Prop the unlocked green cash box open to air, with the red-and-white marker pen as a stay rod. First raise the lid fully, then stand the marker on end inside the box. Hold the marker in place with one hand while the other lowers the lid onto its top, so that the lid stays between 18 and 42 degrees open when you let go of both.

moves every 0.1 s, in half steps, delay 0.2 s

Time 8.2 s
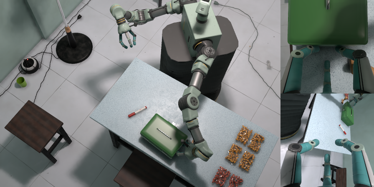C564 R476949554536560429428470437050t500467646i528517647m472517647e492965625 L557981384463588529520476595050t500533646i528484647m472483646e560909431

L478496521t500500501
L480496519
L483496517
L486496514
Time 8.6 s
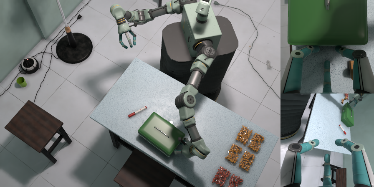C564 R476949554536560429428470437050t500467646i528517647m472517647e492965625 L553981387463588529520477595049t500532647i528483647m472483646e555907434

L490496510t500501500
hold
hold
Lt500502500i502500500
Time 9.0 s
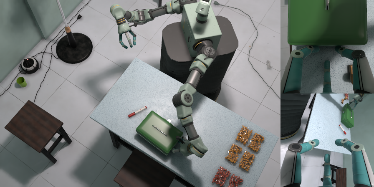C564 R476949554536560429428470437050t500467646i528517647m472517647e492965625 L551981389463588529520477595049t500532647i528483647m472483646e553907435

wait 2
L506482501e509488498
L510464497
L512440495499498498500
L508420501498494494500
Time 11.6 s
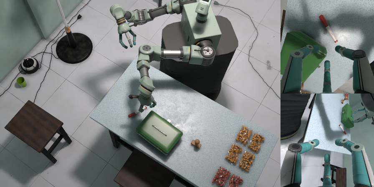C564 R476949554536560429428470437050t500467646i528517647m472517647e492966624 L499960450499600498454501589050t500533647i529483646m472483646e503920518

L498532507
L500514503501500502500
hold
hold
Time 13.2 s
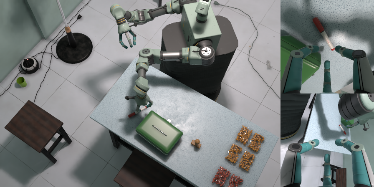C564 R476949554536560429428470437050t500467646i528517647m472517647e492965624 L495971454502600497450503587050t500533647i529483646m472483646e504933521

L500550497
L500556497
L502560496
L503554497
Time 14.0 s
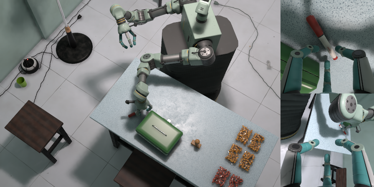C564 R476949554536560429428470437050t500467646i528517647m472517647e492965624 L495986453502600497450503587048t500532647i528484646m472484646e507947520

Lt500495500i496502500m504503500
Lt500495500i496502500m504503500
Lt500495500i496502500m504503500
Lt500495500i496503500m504502500
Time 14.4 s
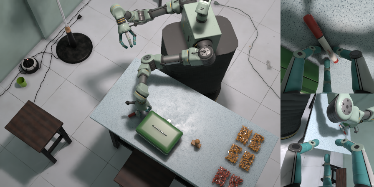C564 R476949554536560429428470438050t500467646i528517647m472517647e492965624 L495988453501600497451503587035t500525647i523487646m478487646e507950520

Lt500495500i496503500m504502500
Lt500495500i496503500m504502500
Lt500501500i496503500m505503500
Lt500501500i501500500m505503500
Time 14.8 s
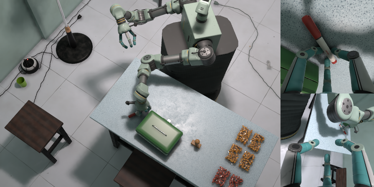C564 R476949554536560429428470437050t500467646i528517647m472517647e492965624 L495988453501600497451503587026t500520647i519489647m481489647e507949520

Lm505504500
Lm506504499
Lm506504499
Lt500497499i496502499m504503498
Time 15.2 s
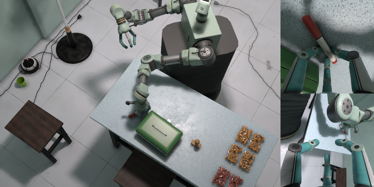C564 R476949554536560429428470437050t500467646i528517647m472517647e492965624 L495988453502600497450503587024t500521647i518490647m485491648e507949520

Lt500493497i492505496m505504496
Lt500490496i489507495m509507494
hold
Li496505498m507508496
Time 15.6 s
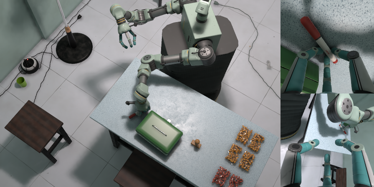C564 R476949554536560429428470437050t500467646i528517647m472517647e492965624 L495988453502600497451503587018t500520646i515491645m489492646e507950520

Lm506509496
Li498504499m505509496
hold
R503498500498498504500 L503498500i498505498m504510495
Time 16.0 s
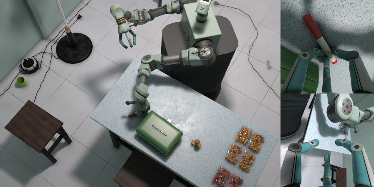C564 R476949554536560429428470437050t500467646i528517647m472517647e492965624 L495988453501600497451503587015t500520646i512492645m491492646e507950520

R503496497498496510500 L503492500
R503494495495492519500e496492511 L503482500
R507492489493488526500 L501468502i499504499m504510496
R510488481491486533500 L501450502502504506500
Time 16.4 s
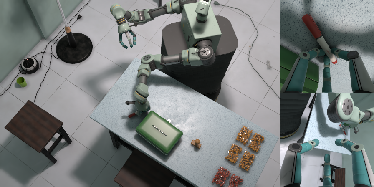C564 R476949554536561429430467437050t500467646i528517647m472517647e492965625 L495988453502600497450503587015t500521647i512493644m490493645e507949520

R514482470489482537500 L504434502507508515500i494504497m508506495
R517476458487482541500 L507422505512514524500e480402491
R521472449487480541500 L512414508517516530500
R523470440487482541500 L515410516519518536500
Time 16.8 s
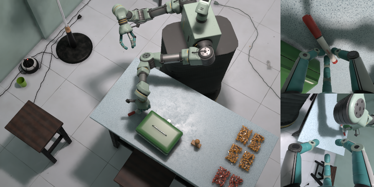C564 R477948551530563429443452433050t500467646i528517647m472516647e492964625 L495980453497600499453499588015t500521647i511493644m491493645e506943520

R525466433487482541500 L518410522520520538500
R527464426489482543500 L520414528520520538500
R529460422489480543500 L523420531520520538500
R531458418489480543500 L525426534520520538500
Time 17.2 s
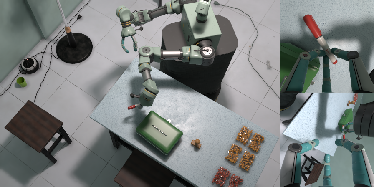C564 R481942539522565427466435432050t500467646i528517647m472517647e490961617 L497964457476596513466479592013t500521647i510492644m493493644e503917518

R533456414487482541500 L525430537520520538500
R534456412487482541500 L525436537520520538500
R533454411487482541500e496464441 L525440537520520538500
R533454411487482541500e495458447 L525446537520520538500
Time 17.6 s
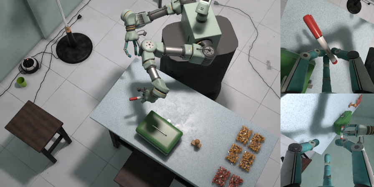C564 R485936525514564425490425434050t500467646i528517647m472517647e489955607 L500953462458587527482463591013t500521647i510492644m493493644e506896514

R533454411486482543500 L525452537520520538500
R533456414486480543500 L523458538520520538500
R531458418486480543500e500458453 L522464533520520538500
R529460422487482541500e500456459 L520468530520520538500
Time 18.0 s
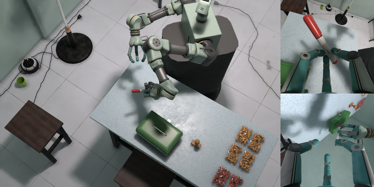C564 R490929510508562422516422440050t500467646i528517647m472517647e488949598 L504945468445572541501451587013t500521647i510492644m493493644e514878506

R527462426487482541500e501458463 L517474524520520538500
R525466433487482541500e500460472 L514480520519518536500
R525468438487480541500e501466476 L510486515517516533500
R521472449487482541500 L506492511514512527500
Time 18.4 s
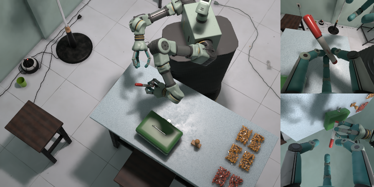C564 R494924499503558419537424447050t500467646i528517647m472517647e488943593 L506941473438557554519444581013t500521647i510492644m493493644e521869497

R517476458487482541500 L504494507511510520500
R513482469487482541500 L503496503506506513500
R511486478489484537500
R507490489490488529500
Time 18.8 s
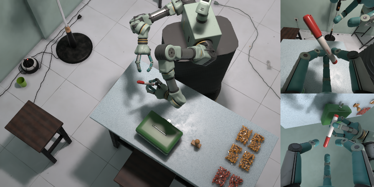C564 R496920489499553415559432457050t500467646i528517647m472517647e489938589 L507939474434542562533442574013t500521647i510492644m493493644e528865486

R505494496494490521500
R503496500496494514500
hold
hold
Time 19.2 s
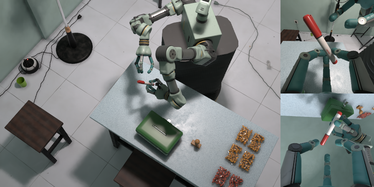C564 R497918487497548412573442465050t500467646i528517647m472517647e489938588 L507939474434541563535442574013t500521647i510492644m493493644e529865484

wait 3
L501498504
hold
hold
R501504494 L501496504
R500510484499502498500e503506495
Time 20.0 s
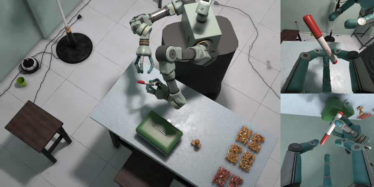C564 R497918487496548412574442466050t500467646i528517647m472517647e489938589 L507939474434541563535442574013t500521647i510492644m493493644e529865484

R502518470496502498500e504504492
R501520463495504497500e505506491
R501524458496504498500e507502484
R500524456497504497500e507500484
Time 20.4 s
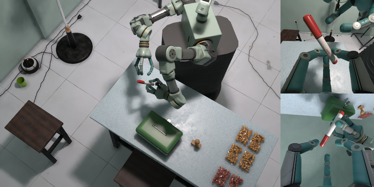C564 R497921483496547412573441466050t500467646i528517647m472517647e489938588 L507939475434541563535442574013t500521647i510492644m493493644e529865484

R501522460e507498484
R501518466t500503500i496498500m504498500e506496485
R501510476t500504500e505498488
R500506484t500504500i496497500m504497500
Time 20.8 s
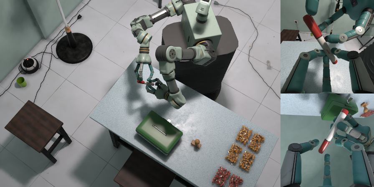C564 R497925476495546411572440465049t500468646i528516647m472516647e490938585 L507939474434541563535442574013t500521647i510492644m493493644e529865484

Rt500504500i496497500m504497500
Rt500504500i496497500m504497500
Rt500504500i496498500m504498500
Rt500504500i495498500m505498500
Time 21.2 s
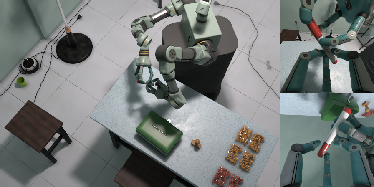C564 R497926473495546411572440465037t500473646i523513647m477513647e491938584 L507939475434541563535442574013t500521647i510492644m493493644e529865484

Rt500504500i496498500m504498500
Rt500504500i496497500m504497500
Rt500504500i496497500m504497500 Lm504508497
Rt500499500i495497500m505497500
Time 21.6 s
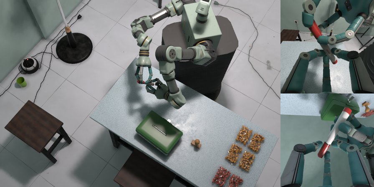C564 R497926473495546411572440465027t500478646i518511647m482511647e491938584 L507939475434541563535442574013t500521647i510493644m493493644e529865484

Ri498499500m505497500
Ri500500499m506497500
Rt500502500i498499499m502499499
Rt500506498i493496497m505497496
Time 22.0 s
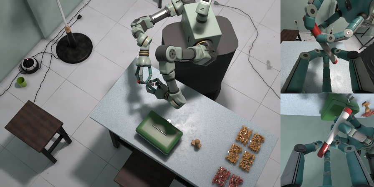C564 R497926473495546411572440465022t500476647i515509647m486508647e491938584 L507939475434541563535442574013t500521647i510492644m493493644e529865484

Rm504496496
Rm504496498
Ri497496499m502496499
Ri498496499
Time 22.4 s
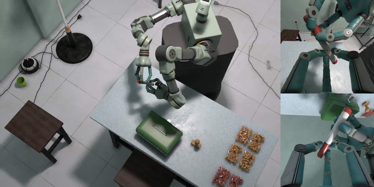C564 R497926473495546411572440465018t500478646i512508646m488508646e491938584 L507939475434541563535442574012t500521647i510493644m493493644e529865484

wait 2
Lt500495498i499502499m502504498
Lt500499500i499500500m501500500
Lt500501500i501499500m499499500
Lt500503500i503499500m497499500
Ri499495498m501496498 Lt500504500i504498500m496499500
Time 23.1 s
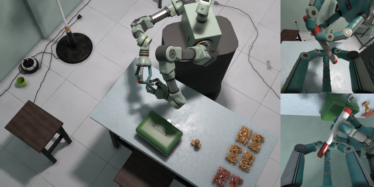C564 R497926473495546411572440465018t500478646i512508646m488507646e491938584 L507939475434541563535442574014t500522647i510492644m493492645e529865484

Lt500507499i509496501m487494501
Lt500514499i517492502m480491501
Li517492502m480491502
Lt500507500i513494501
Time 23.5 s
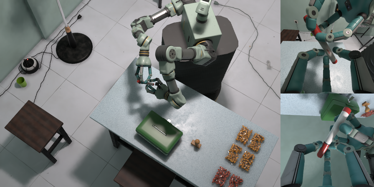C564 R497926473495546411572440465018t500477647i512507646m488507646e491938584 L507939475434541563535442574029t500528647i516489644m485488645e529865484

Lm493497501
Lm497499500
hold
Li501499501m499500500
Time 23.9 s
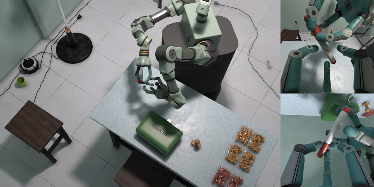C564 R497926473495546411572440465018t500477647i512507646m488507645e491938584 L507939475434541563535442574059t500538647i532482646m468481647e529865484

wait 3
L504496499
L509492495
L520486486
L531480475
R503494510498498504500 L537476470496502501500t500508500i507496500m492496500
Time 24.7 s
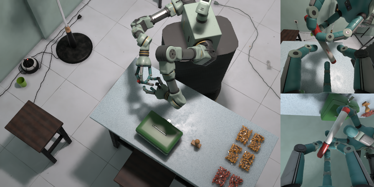C564 R497926473495546411572440465018t500477647i512507646m488507645e491938584 L507939474434541563535442574060t500538647i533481647m467481647e529865484

R506486526495496509500 L537478470484502503500t500517500i514492500m485492500
R509482539491490518500 L537482472471502506500t500516500i514492500m486492500e523478499
R513482544486486524500 L538486471462502508500
R519492533483484532500 L543492467455502508500
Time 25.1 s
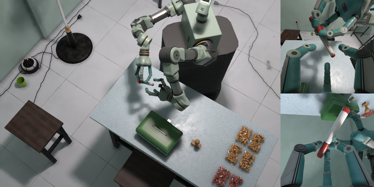C564 R497925475495544411574441467018t500477647i512507646m488507645e490938586 L513936469434543562536446576082t500550647i542476647m458476647e535861480

R529508510481482536500 L546498462454502510500
R534526482480480539500 L548506458451502509500
R537540460479478538500 L550510457452502511500
R537550441479478538500 L550518457451502509500
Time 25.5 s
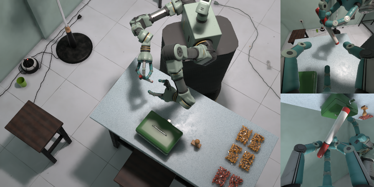C564 R500925479496535406586453479018t500477647i512507646m488507645e489944591 L519935463432553551539468586095t500556647i548472647m452472647e538858481

R538556430478478539500 L550522457451502509500
R537558426479480541500e536550462 L549526455451502509500
R533554427479480541500e532538466 L550530454451502509500
R527546439481482536500e524522473 L549536455452502508500
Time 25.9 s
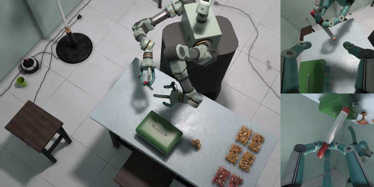C564 R505932471501525403595469493018t500477647i512507646m488507645e493952587 L526938456429560538541491591095t500556647i548472647m452472647e540857479

R520534455483482532500 L547538456452502508500
R511520473485486525500 L544542456452502508500
R507510486488490520500 L541544456451502509500e531518446
R503502495493494514500 L537546457451502509500
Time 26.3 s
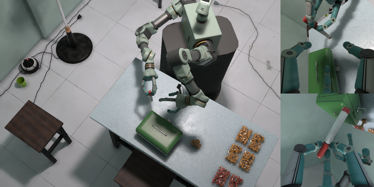C564 R510940459508515401599492507018t500477647i512507646m488507645e498957582 L535945446426564520542522588095t500556647i548472647m452472647e544859471

L534546459451502509500
L530546460451502509500
L525548461451502509500
L519548464451502509500
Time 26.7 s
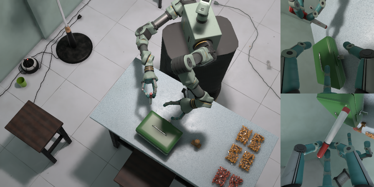C564 R511941457511512401599500511018t500477647i512507646m488507645e498956582 L540952439423563505541544580095t500556647i548472647m452472647e549861463

L513546469452502508500
L508542472455502508500
R503496503498500501500 L502534477459500507500
L499528483467500507500
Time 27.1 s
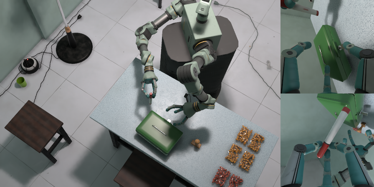C564 R511941457511512401599500511018t500477647i512507646m488507645e498956582 L543961432419557488539568562095t500556647i548472647m452472647e558868450

L497518490474500503500
L498512494484500503500
L499504498490500500500
L500500500496500501500
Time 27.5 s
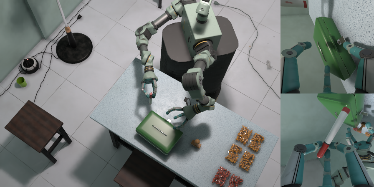C564 R511941457511511401599500511018t500477647i512507646m488507645e498957582 L542966428417551478537580548095t500556647i548472647m452472647e562873445

hold
hold
L496500495
L491502489
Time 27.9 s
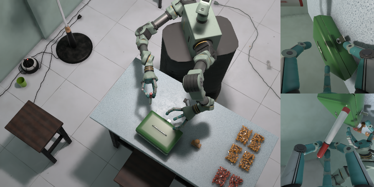C564 R511941458511511401599500511018t500477647i512507646m488507645e498957582 L542967428417550477536581545095t500556647i548472647m452472647e563873444

L482506478
L477506472
L474504472e477512503
L477502475
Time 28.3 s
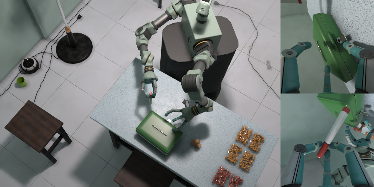C564 R511941458511511401599500511018t500477647i512507646m488507645e498957582 L540968425417550477536581545095t500556647i548472647m452472647e561874444

L484500480
L490498485
hold
L499494498500500500500
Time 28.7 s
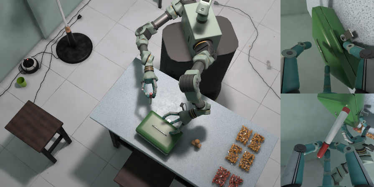C564 R511941458511511401599500511018t500477647i512507646m488507645e498956582 L536969421417550477536581546095t500556647i548472647m452472647e558876445

L500484500503500500500
L500474497506498501500
L501460494510496500500
L500448490516492497500
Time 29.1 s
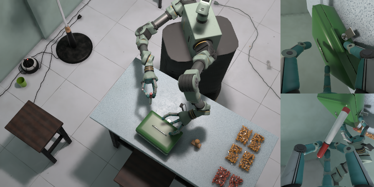C564 R511941457511511401599500511018t500477647i512507646m488507645e498957582 L536968420417550477536581546096t500557647i548472647m452472647e557875446

L497434484522488498500t500496500
L492422478529486497500t500495500
L488414466533484496500
L482408456537482495500t500495500
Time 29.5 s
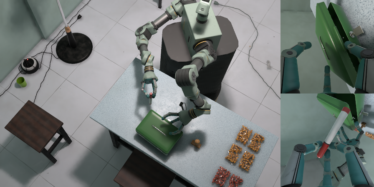C564 R511941458511511401599500511018t500477647i512507646m488507645e498957582 L536960418418553478535576555097t500559646i548472647m452472647e553870451

L477412449539478494500t500495500
L473420445538476492500e451500545
L470430442538476492500t500495501
L468438439536476491500
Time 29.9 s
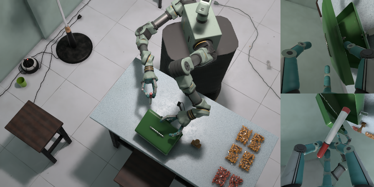C564 R511941458511511401599500511018t500477647i512507646m488507645e498956582 L533946411422560482531561573096t500557646i548472647m452472647e546865462

L464446434536474491500t500496500
L461452431535472489500
L459460428535472489500
R503498500 L456466425535472489500t500499500
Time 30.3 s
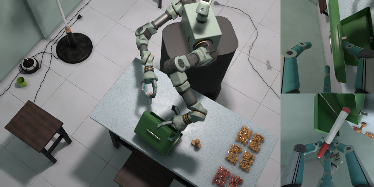C564 R511941458511511401599500511018t500477647i512507646m488507645e498956582 L527937401428568485523543588094t500554647i548472647m452472647e540867466

R504496492 L451474421534478491500
R506494479 L444482416529482492500t500501500
R508492462 L443490418525488493500
R511492450500500497500 L444500422523490494500t500502500
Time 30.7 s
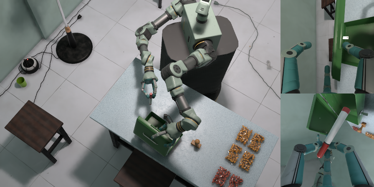C564 R511941456511511401599500511018t500477647i512507646m488507645e498956581 L518932386435576491511521597094t500554647i548472647m452472647e537879458

R510496440 L451506434519492495500
R512500436e527470442 L460510448515492496500m499500500
R513508443 L471510462509494498500t500501500
R510516456 L480506475506494498500
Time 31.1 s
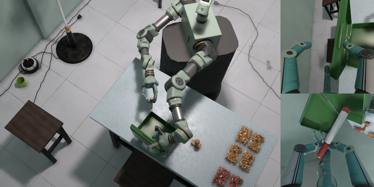C564 R512941447511511401599499511018t500477647i512507646m488507645e502953573 L509933374439579498507508599095t500555647i548472647m452472647e543890446

R507520474 L490502488503496500500
R504520486
hold
hold
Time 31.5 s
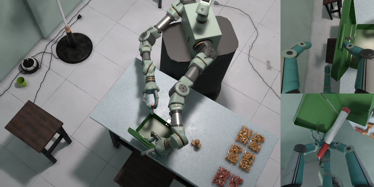C564 R513944440511511401599499511018t500477647i512507646m488507645e505951568 L507935371440580499505505600096t500556647i548472647m451472647e547895442

hold
R503498503
Lt500499500
hold
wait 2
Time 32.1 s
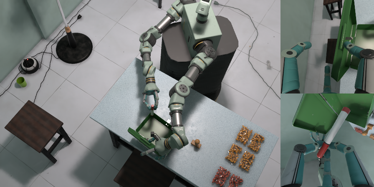C564 R513945440511511401599499511018t500477647i512507646m488507645e505952567 L506935371440580499505505600096t500556647i548472647m451472647e547895442

hold
Lt500498500
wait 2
R503508503
R503520503502500499500
R503536503503500500500
R504546505504500502500 Lt500498500
R504554505
R504560505503500500500
